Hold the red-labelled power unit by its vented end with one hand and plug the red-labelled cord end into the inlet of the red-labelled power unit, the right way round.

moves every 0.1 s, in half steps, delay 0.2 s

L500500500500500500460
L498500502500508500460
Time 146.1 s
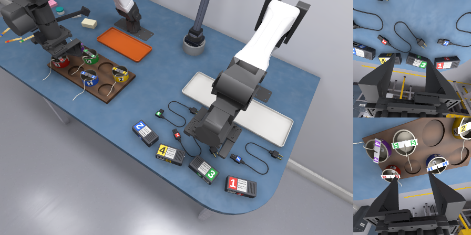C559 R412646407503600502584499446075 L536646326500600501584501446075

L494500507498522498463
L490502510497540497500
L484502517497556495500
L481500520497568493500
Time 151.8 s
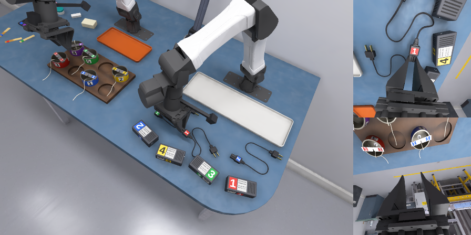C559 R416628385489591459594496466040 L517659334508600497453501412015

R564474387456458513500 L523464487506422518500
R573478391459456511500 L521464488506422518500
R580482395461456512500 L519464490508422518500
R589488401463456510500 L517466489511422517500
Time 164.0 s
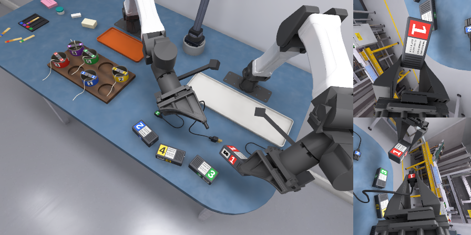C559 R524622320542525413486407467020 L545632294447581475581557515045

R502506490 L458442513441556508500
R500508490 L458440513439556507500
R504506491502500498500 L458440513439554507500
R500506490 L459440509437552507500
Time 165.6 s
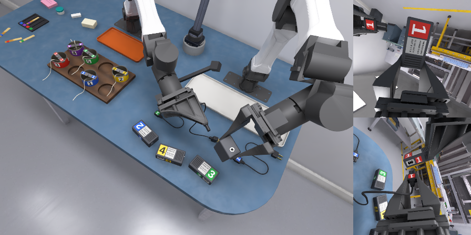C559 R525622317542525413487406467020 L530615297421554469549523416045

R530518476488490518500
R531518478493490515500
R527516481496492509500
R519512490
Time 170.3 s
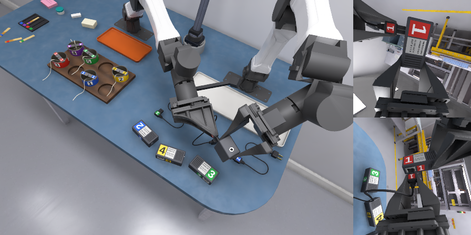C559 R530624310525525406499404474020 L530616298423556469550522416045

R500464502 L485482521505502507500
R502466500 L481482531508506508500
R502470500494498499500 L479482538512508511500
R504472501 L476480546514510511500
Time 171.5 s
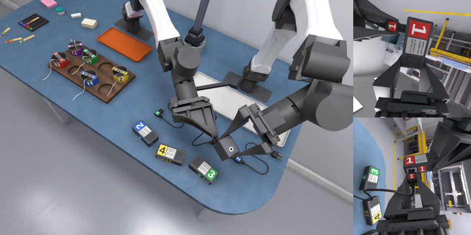C559 R531625311525527407501404472020 L529616299422555470550525417045

R534532487501496494500 L422446688581534540500
R536542487503494495500 L418438709593538543500
R539550490 L412430733604542547500
R500500500500500500500 L500500500500500500500
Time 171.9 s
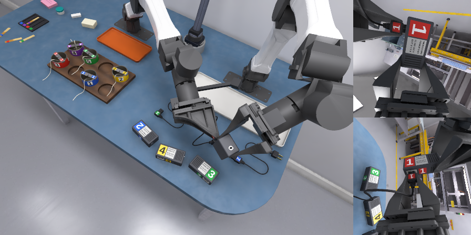C559 R532625309526529408499405470020 L528615300421554471549528417045

hold
hold
hold
hold
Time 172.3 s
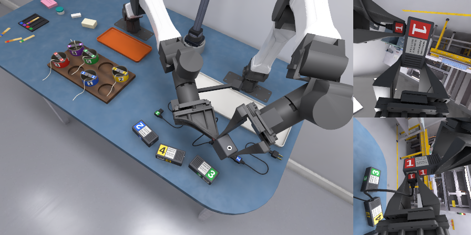C559 R531626309525530408499405469020 L529617299423556470550524417045

R503498503 L488486516508504510500
R511524505504496501500 L469476557524512520500
R519554508508494502500 L449464602544520532500
R523576509511494505500 L435450637561528540500
R524598511513494505500 L422438671576534547500
R528618514519492506500 L411424700589540552500
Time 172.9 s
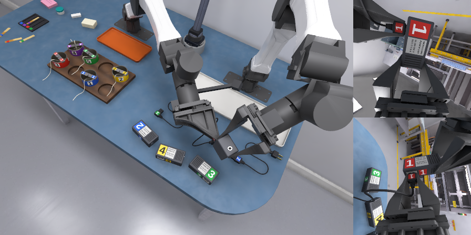C559 R532626309526529408498405470020 L529616299422555471550527418045

R533638517523490507500 L406408725602546557500
R535654520527490510500 L400396751613552562500
R538666523530490511500 L398384770623556566500
R540676525532488513500 L397378783631558567500
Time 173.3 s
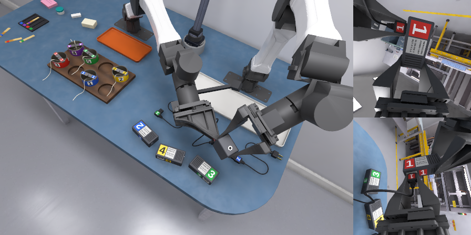C559 R533627309527527408497404471020 L528615300421554472549529418045

R541682527 L395372792635560568500
R539684527534488514500 L397372793636560569500
R539678527534490514500 L398378787633560566500
R534652522528490510500 L407402748612552557500
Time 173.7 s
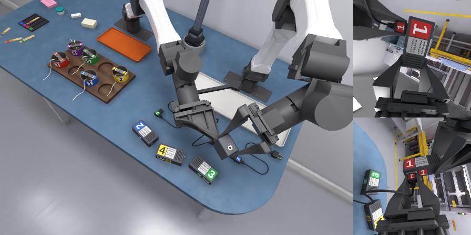C559 R533627309527527407497404472020 L528615300420553471549530418045

R527620516523492509500 L417428701588542548500
R520590513517494508500 L432448651566532537500
R512560509513496505500 L449466602543522528500
R505526505507498504500 L472480551521512517500
R499498504502498500500 L494490507503502507500
R496480501498500500500 L508496481492496500500
R496470501496500499500 L515498467486492497500
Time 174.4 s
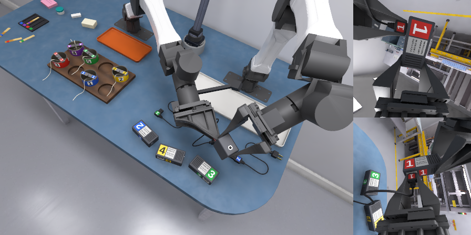C559 R532626309526526407496404473020 L529616299423556470550525417045

R500480502498498500500 L506492483492496500500
R505490505500498500500 L489486504499502506500
R505490505 L489488506500502508500
R500490502 L493488505
L490488506501502506500
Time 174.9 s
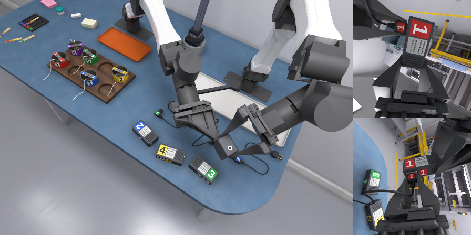C559 R532626309526526407496404472020 L529616299423556470551526418045

hold
hold
R502490502500498500520
hold
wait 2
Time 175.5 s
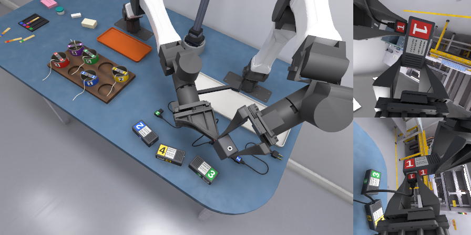C559 R531626308526527407496404472031 L529617299423556470551526418045

R503486507
R497478524
R488468546 L495488505503500507500
R481454576498498500500 L501492504513492507500
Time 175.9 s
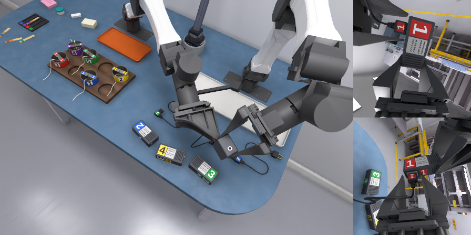C559 R532626309526527407496404472040 L529617299423556470551526418045

R480438594 L507498506525482506500
R478430602 L518504500540468505500
R479434598 L530508492550454505500
R480446582 L536510485554446504500
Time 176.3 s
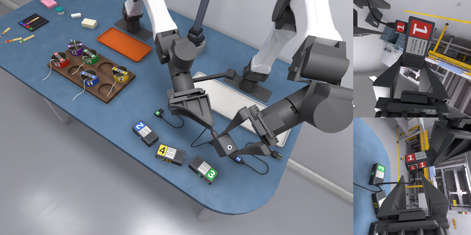C559 R528622322526528408497405470040 L530618300424559471556537426045

R485462560 L538510486557440502500
R492478537 L538510484559438503500
L540510484559436503500
L541512482559434503500
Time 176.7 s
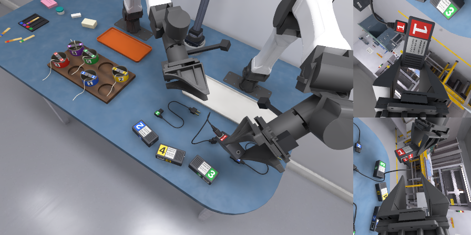C559 R524614335527526407497404472040 L537622299435570470575557468045

L539516482557432502500
L539518480555432502500
L541520480553430499500
L542522478551430499500
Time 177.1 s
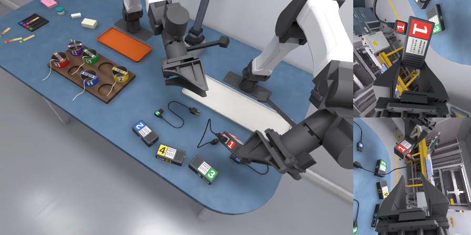C559 R524614336527527408497404471040 L545626297447581474577559524045

L544526479552428497500
L546532477552428495500
L547542480553428493500
L549560482553432491500
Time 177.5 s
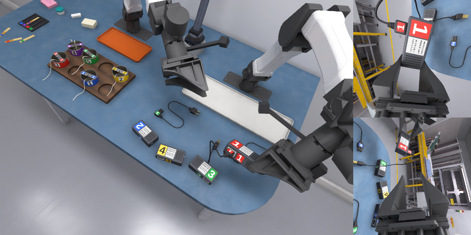C559 R524614336527527408497404471040 L553632294459590483556539573045

L544580485552440489500
L528606492543464489500
L511624498534488493500
L501626504525500497500
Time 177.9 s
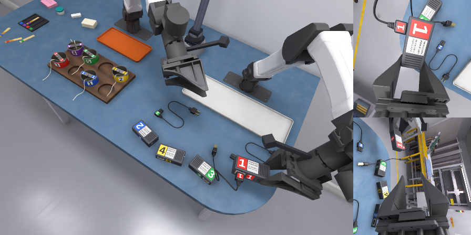C559 R524614336527527408497404471040 L562645292470595501523506597045

L498616508518504500500
L494588507512504501500
L492562507
L490540506
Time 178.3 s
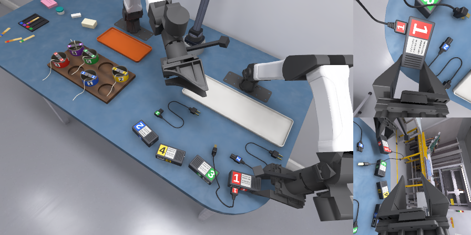C559 R524614336527527408497404471040 L563667293473595515522491597045

L492528507
hold
L492520507
hold
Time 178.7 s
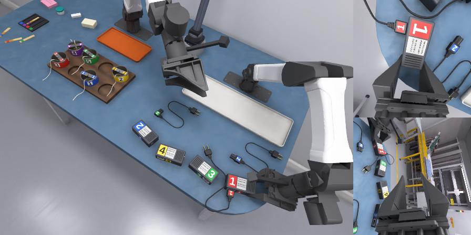C559 R524614336527527408497404471040 L563672293473595515522491597045

hold
L492520507504502501523
hold
hold
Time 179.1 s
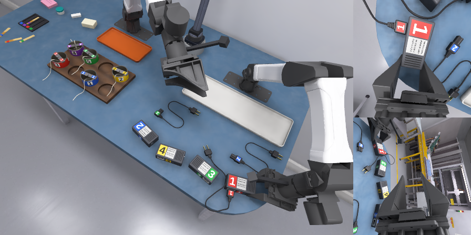C559 R524614336527527408497404471040 L563672293473595515522491597047

hold
L500504502
L505478497502500502500
L510442490496498501500
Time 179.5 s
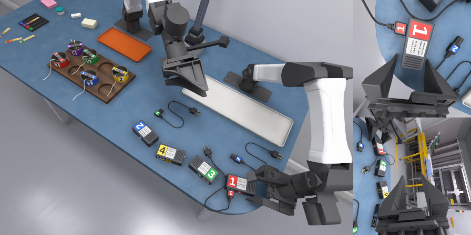C559 R524614336527527408497404471040 L563672293473595516522490597068

L516408481487496501500
L520392482483494502500
L518392485479494504500
L510416492481496502500
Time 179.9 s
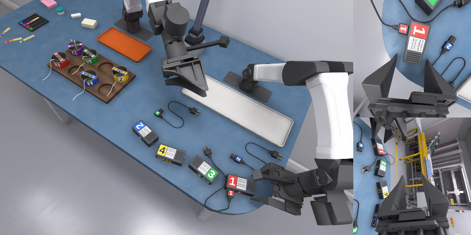C559 R524614336527527408497404471040 L565659291473595512520494598068

L503446497
L501470496493498503500
L500480498
hold
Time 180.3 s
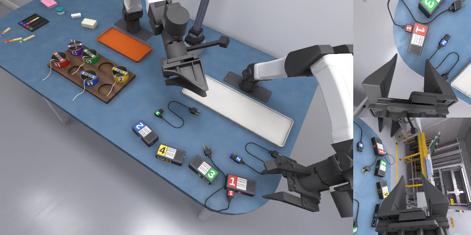C559 R524614336527527408497404471040 L566653290473596506519499598068

hold
hold
hold
hold
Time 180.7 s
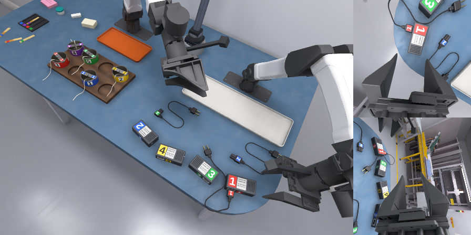C559 R524614336527527408497404471040 L566653290472596506519499598068

hold
hold
hold
hold
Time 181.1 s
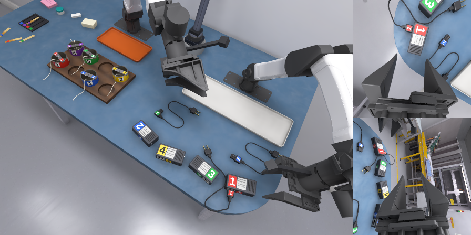C559 R524614336527527408497404471040 L566653290472596506519499598068

done
